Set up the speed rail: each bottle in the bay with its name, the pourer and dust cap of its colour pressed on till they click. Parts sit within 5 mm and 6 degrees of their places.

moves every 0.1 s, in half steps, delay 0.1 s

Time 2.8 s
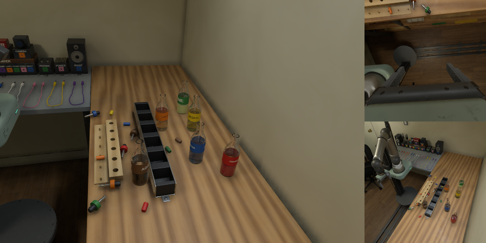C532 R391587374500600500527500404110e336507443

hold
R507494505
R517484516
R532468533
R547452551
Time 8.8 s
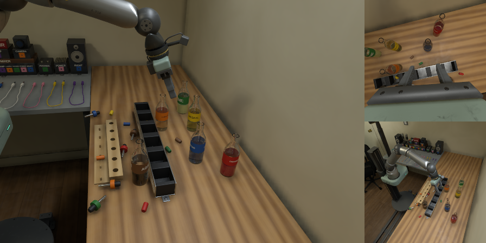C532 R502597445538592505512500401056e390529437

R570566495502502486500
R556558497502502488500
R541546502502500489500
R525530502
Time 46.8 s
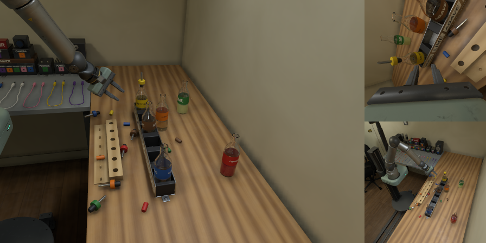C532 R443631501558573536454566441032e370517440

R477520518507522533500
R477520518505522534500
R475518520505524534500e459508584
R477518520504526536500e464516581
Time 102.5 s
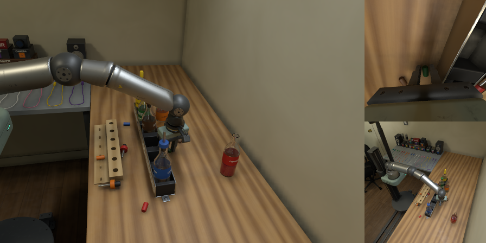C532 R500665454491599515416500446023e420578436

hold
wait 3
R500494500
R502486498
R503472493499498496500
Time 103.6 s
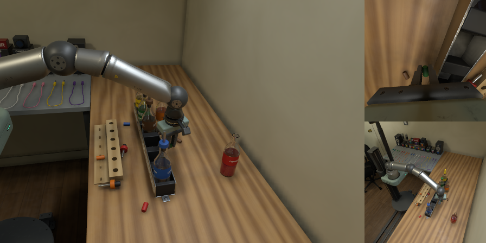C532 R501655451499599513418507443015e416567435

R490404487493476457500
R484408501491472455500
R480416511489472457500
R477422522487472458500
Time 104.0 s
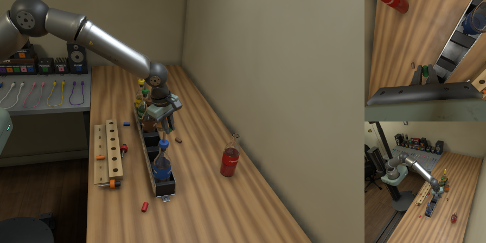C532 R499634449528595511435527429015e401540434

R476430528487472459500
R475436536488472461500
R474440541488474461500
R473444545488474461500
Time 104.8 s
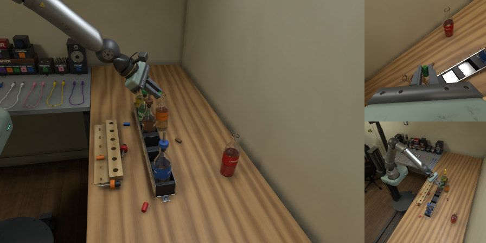C532 R487606465574565518493534406015e371517437

R468460568485472458500
R467468572485472456500
R466474576484472454500
R467490574487474458500e500510538
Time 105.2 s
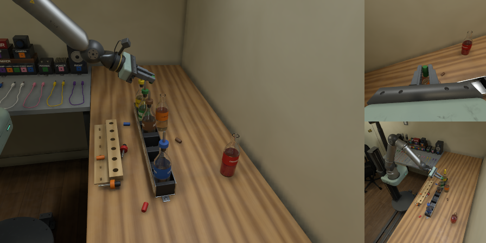C532 R480598480586542530523520405015e363514443

R470506566488476463500e515516542
R480520550492482473500e522520537
R487524532495490483500
R494524515497494492500
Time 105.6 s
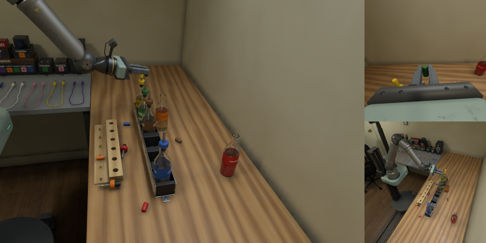C532 R473598494588520542542503410015e365517452

R499516504500498498500
hold
hold
R500500500
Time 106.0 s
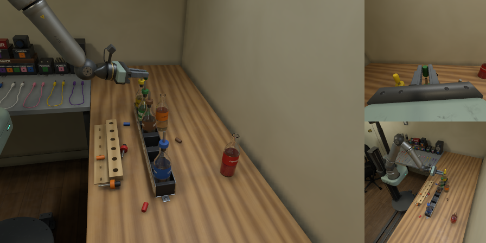C532 R472602496588518544545500411015e368519454

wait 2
R498504500
R496508501500498498500
R496514501
R498520500
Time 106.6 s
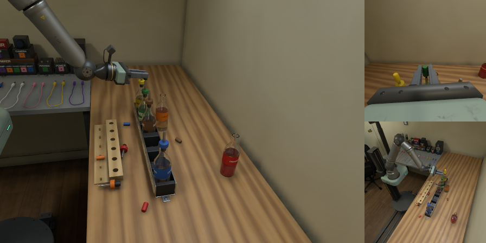C532 R472602496588517544545500411015e368520455

R498528500
R498532500
R500532500
R500530500
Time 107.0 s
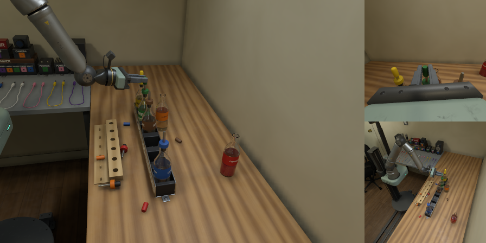C532 R472608496588517545545500411015e372523457

R500524500
R500528500
R500528500
hold
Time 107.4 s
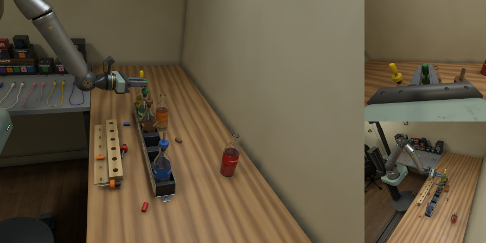C532 R472611496588515545545500411016e375525459

hold
hold
R500518500
R500522500
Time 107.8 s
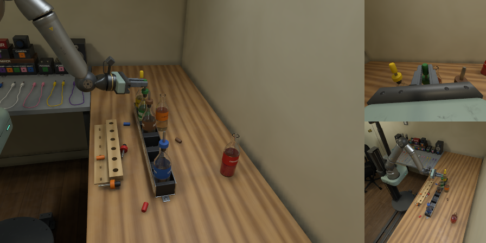C532 R472611496588514545545500411015e375525459

R500524500
R500526500
hold
hold
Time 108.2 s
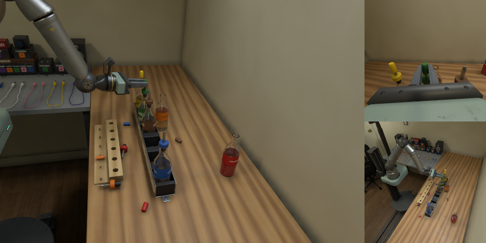C532 R472612496588514545545500411016e375526460

hold
R500514500
R498508500
R498500500
R498492498
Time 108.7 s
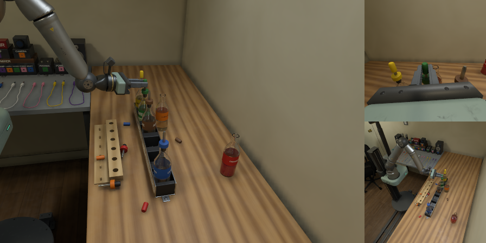C532 R472612496588515545545500411015e375526460

R500488498
R502490500
hold
R500498500
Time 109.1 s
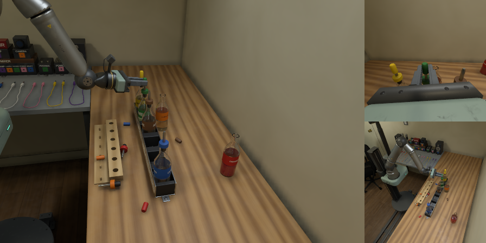C532 R472610496588517545545500411015e373524458

hold
hold
hold
R500506500
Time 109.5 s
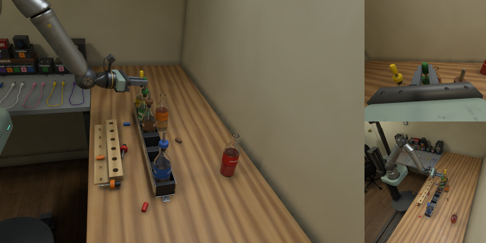C532 R472610496588517545545500411015e373524458

R500510498
R500510498
R500508500500502500510
hold
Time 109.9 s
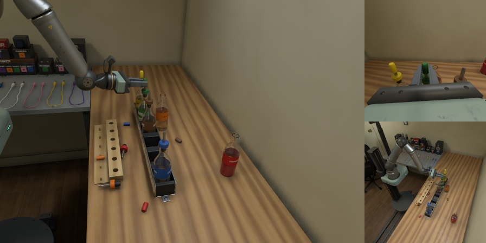C532 R472612496588517545545500411015e374525459

R500502500
hold
R500500500
R500492500
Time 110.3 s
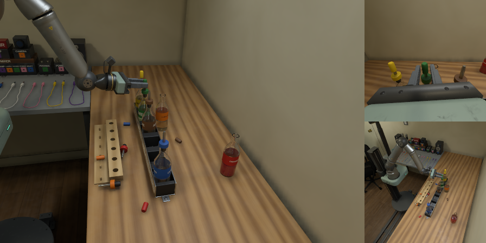C532 R472612496588517544545500410025e374525459

R500482500
R500474500
R500470500
R500472500
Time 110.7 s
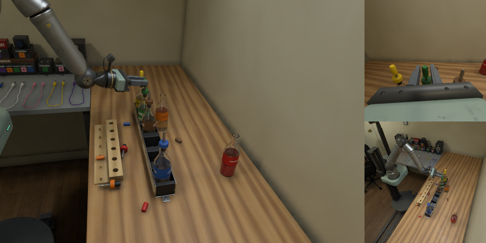C532 R472609496588517544545500410025e372523458

R500480500
R500490502
hold
R500500500
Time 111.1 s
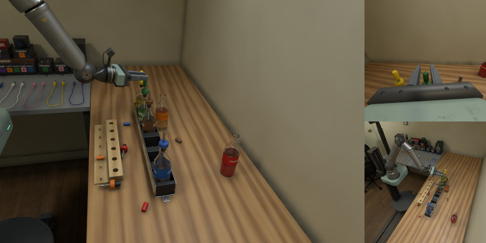C532 R472604496588517544545500410025e369521455

R500500500500500500475
hold
hold
hold
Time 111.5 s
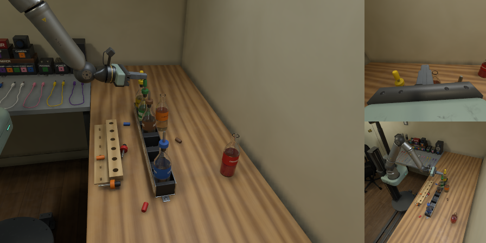C532 R472604496588517544545500410000e369521455

hold
R500506500
R500512500
R500520500
R500524500
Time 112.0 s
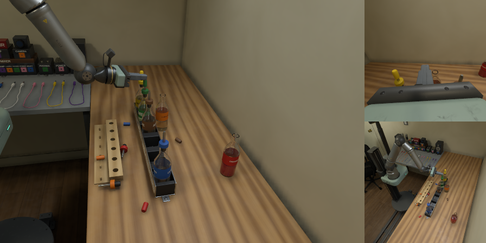C532 R472605496588516544545500410000e370521456

R500530498
R498534498
R498534498
hold
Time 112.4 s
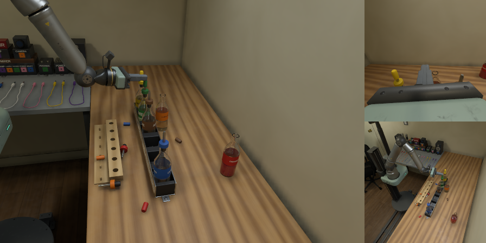C532 R472606496589512544545500410000e372523457

hold
hold
R496524499
R496512499
R498502498
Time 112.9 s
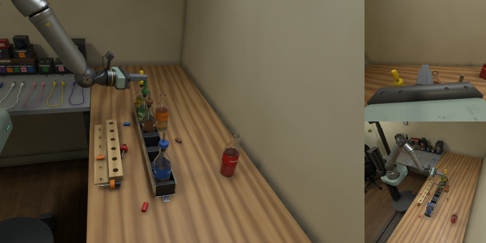C532 R472606496589512544545500410000e372523457

R500492500
R500492500
hold
R500500500
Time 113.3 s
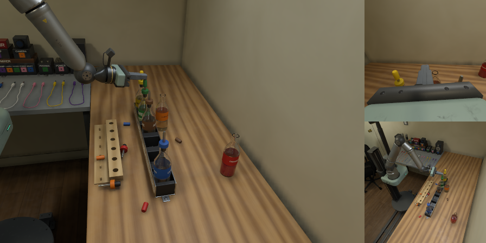C532 R472604496588517544545500410000e370521455

hold
R498498498
R493498495500500502500
R487494492499500504500
